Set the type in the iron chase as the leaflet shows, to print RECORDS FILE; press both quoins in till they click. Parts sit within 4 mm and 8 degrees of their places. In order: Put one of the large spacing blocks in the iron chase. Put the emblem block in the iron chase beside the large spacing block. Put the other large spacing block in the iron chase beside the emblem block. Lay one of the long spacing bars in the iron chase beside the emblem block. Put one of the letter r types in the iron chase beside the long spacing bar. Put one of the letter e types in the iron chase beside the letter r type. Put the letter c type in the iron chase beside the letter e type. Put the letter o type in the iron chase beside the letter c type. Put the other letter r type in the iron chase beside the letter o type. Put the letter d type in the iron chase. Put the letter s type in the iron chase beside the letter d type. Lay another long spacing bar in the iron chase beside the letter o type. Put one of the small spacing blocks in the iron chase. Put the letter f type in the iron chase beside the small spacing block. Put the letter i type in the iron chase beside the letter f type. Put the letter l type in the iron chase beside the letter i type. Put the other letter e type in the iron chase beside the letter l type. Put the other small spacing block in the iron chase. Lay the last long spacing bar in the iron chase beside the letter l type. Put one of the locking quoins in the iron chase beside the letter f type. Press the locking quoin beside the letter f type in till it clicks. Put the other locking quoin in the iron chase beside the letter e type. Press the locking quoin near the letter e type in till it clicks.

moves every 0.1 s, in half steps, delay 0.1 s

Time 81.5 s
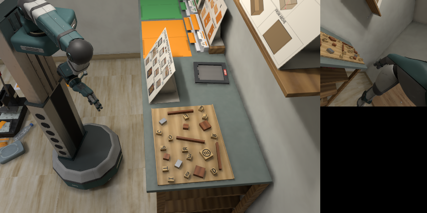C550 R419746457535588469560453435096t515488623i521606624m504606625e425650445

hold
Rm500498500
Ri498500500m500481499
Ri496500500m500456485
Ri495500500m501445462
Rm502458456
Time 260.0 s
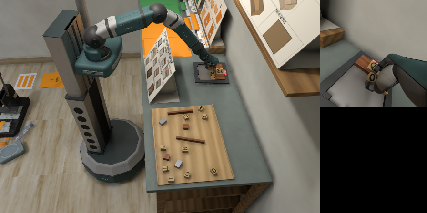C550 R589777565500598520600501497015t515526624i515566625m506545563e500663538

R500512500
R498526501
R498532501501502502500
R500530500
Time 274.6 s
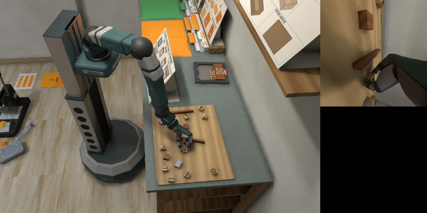C550 R536785414504571429600500505011t515527625i515563626m507544567e483662466

Rt500496500m500499503
Rt500499500i500503500m500498504
Rm500499504
Rm499501504
hold
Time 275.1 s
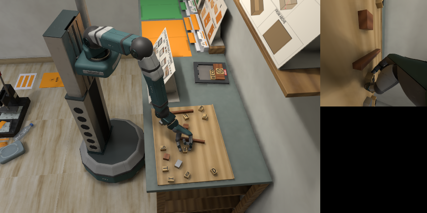C550 R536785414504571429600500505017t515524625i515570626m507542571e483662466

Rm500501502
hold
hold
R500484500
R500468500
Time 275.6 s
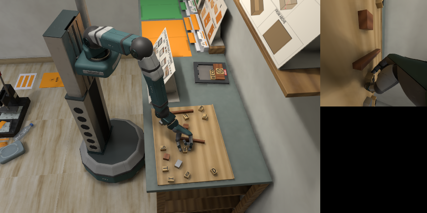C550 R536785414504571429600500505018t515524625i515570626m506543574e483662466

R498460501
R499462498
R499478498
hold
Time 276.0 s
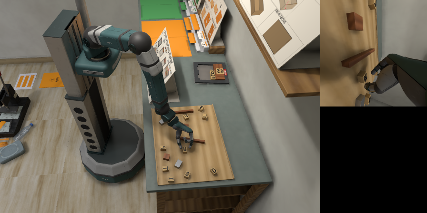C550 R536778414504570429600500505018t515524625i516570626m507543574e482655467

hold
R500496496527518500500t500495500i500505500
R498492492553536497500t500494500
R497490490560548494500
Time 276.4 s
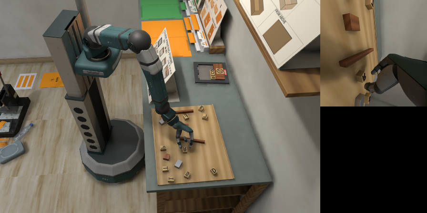C550 R536777414501576435600499501019t515523625i516571626m507543574e481653467

R497494490555552489500
R496496488549556486500
R494496489544558481500
R494496492540560477500
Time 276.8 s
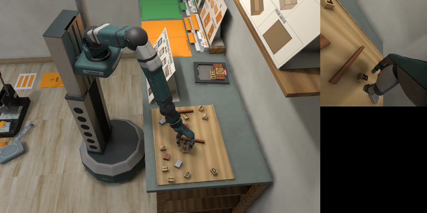C550 R535776413490596473593499463026t515518625i515575626m507543574e478650466

R492498493536562474500
R490500494533562469500
R488500495530562466500
R487500496525560462500
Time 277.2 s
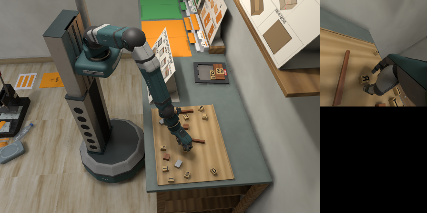C550 R534776413504600503566499425026t515518625i515575626m507543574e476650464

R485500497521560458500
R484504499518556452500
R485506501514552450500
R488514502510542450500
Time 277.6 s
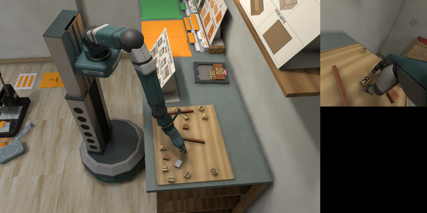C550 R532776413538592510528499404026t515518625i515575626m507543574e474650462

R492524502506532456500
R503530501503518471500
R512532501
R516528501500500496500
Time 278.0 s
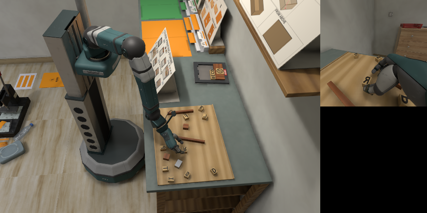C550 R532780413566575502504500400026t515518625i515575626m507543574e476658459

R516524501500500496500
R509514500
hold
R500500500
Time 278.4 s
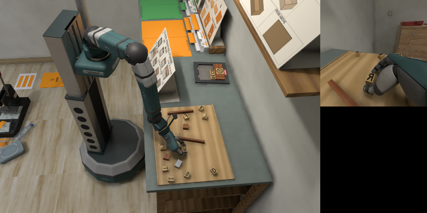C550 R535785413568573502503500400026t515518625i515575626m507543574e478664459

hold
Rt500507500i500493500
hold
Rt500507500i500493500
Rt500506500i500493500
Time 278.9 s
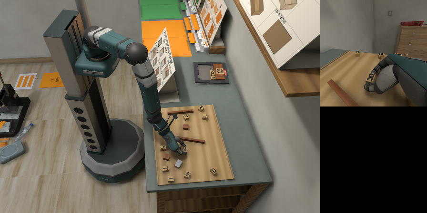C550 R535785413568573502503500400017t515524625i516569626m507543574e478664459

Rt500505500i500493500
Rt500503499i500495499
Rt500505498i500494497m500500497
Ri501494498
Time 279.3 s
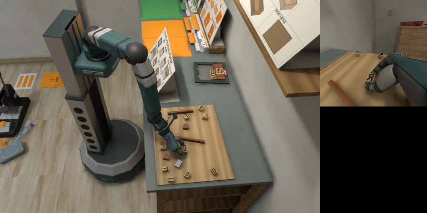C550 R535785413568573502503500400015t515525625i515566626m507543574e478664459

Rt501506498m500500497
Ri501495499m500500497
hold
Rt500505499m500500497
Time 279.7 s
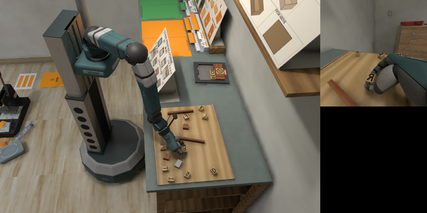C550 R535785413568573502503500400015t515525624i515566626m507544570e478664459

hold
R500502500499498503500
R503500501497488520500
R506496499496476536500
R508496498494468544500
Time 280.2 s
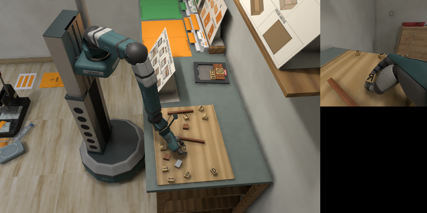C550 R535785413563577504507499400015t515525624i515566626m507544567e478663459

R508496498493464542500
R508498498489462540500
R506498499487460536500
R507498501485458532500
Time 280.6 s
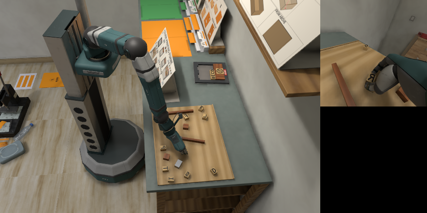C550 R535785413535593511533499405015t515525624i515566626m507544567e477658461

R507498501484458531500
R506500503481456528500
R506500503481458524500
R504498503490474514500
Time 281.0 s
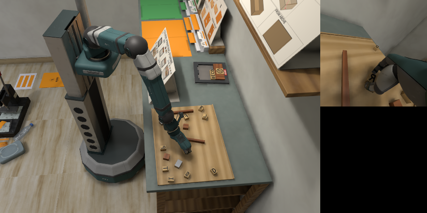C550 R536785413509599506561499421015t515525624i515566626m507544567e478658462

R501496502
R500482500
R500466500501502497500
R499456498508518489500
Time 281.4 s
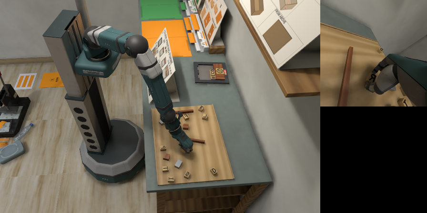C550 R536783413502600502570500428015t515525624i515566626m507544567e478656463

R504456495514530484500
R543460478511520487500
R586464462504502495500
R607466455500494500500
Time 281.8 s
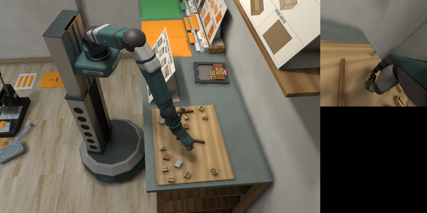C550 R540774411512599507559499419015t515525624i515566626m507544567e477651464

R603468455500494500500
R563478474
R522492491
R502498499
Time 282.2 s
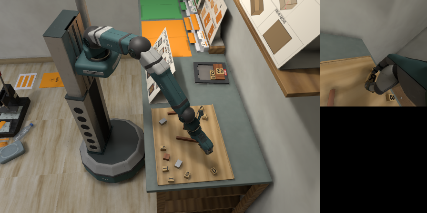C550 R559768403511599509562500421015t515525624i515566626m507544567e482661464

hold
R502500499
R514500488
R525500478
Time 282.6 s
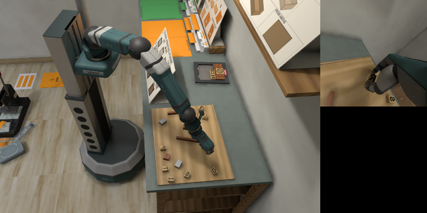C550 R560768403511599508562500421015t515525624i515566626m507544567e482661464

R520500483
hold
hold
hold
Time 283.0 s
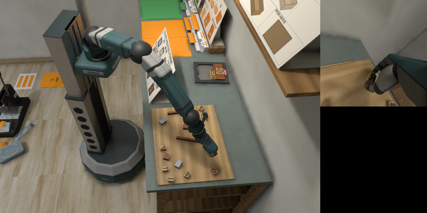C550 R563768400511599509562500421015t515525624i515566626m507544567e483665463

B499500501
B492500507
B479500520
R497496504 B465499534
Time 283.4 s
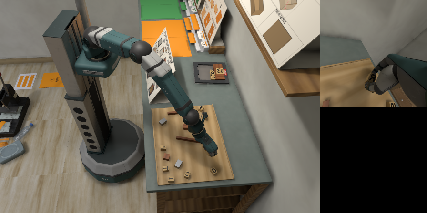C550 R563768401511599509562500422015t515525624i515566626m507544567e482665464

B453498545
B445497552
R498500501 B441497555
B441497555
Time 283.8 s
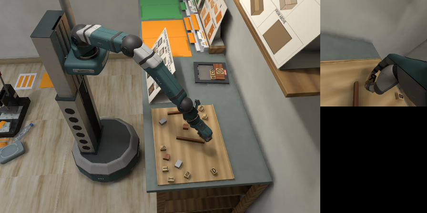C550 R558768424510599510572500430015t515525624i515566626m507544567e470665476

R500500500 B445497551
B453498544
B465499531
R504502497 B479499518
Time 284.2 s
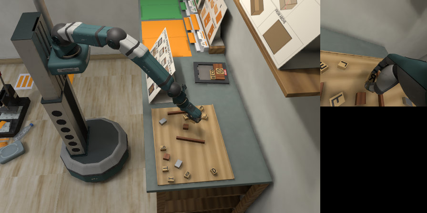C550 R548767451509599511581499442015t515525624i515566626m507544567e453665489

B495500509
R504504497 B511500510
R504504499 B526500522
R505504503 B539501536
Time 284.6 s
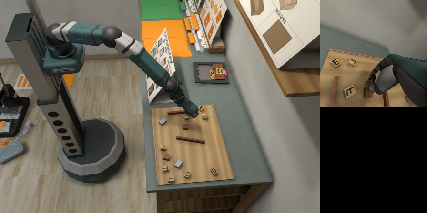C550 R547767458508599512584499445015t515525624i515566626m507544567e450665492

B550502546
R502502504 B557503551
B559503553
B558503551
